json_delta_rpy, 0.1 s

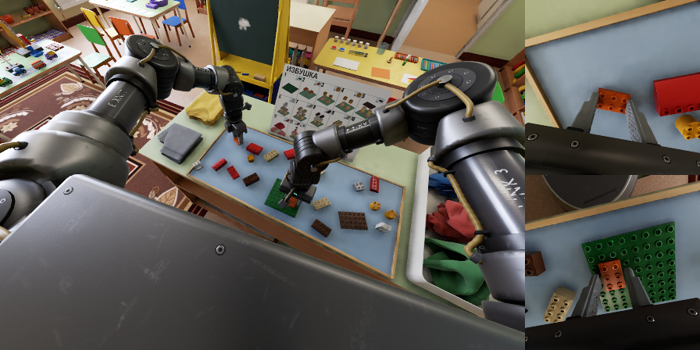R 399 -6 40, 0 0 -100, 12 99 0, 36. L 619 315 30, 0 0 -100, -57 -82 0, 42. Base. Camera 128 21 667, 47 16 -87, 33 -95 0

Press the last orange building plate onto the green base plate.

{"right": {"position": {"x": 0.5, "y": -2.5, "z": 8.3}, "rotation": {"roll": 0.0, "pitch": 0.1, "yaw": -1.5}}, "left": {"grip": 0.01}}
